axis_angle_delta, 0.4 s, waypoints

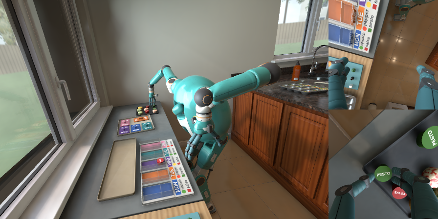R 142 -749 34, 3 3 -100, 71 70 4, 37, tips 0 -28 146, 12 27 147, -12 26 147. L 252 483 192, -1 2 -100, -100 -5 1, 126, tips 0 83 141, 12 -82 142, -12 -82 142. Base. Camera 582 982 604, -29 -89 -34, -93 34 -9

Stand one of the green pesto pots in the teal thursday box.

right position: 0.0 0.0 0.0; gripper: 1.9; thumb: 0.0 0.5 -0.1; index: 0.0 -0.3 -0.1; middle: 0.0 -0.5 -0.1
left thumb: 0.0 0.0 0.1; index: 0.0 -0.1 0.0; middle: 0.0 -0.1 0.0
base: 0.0 0.0 0.0
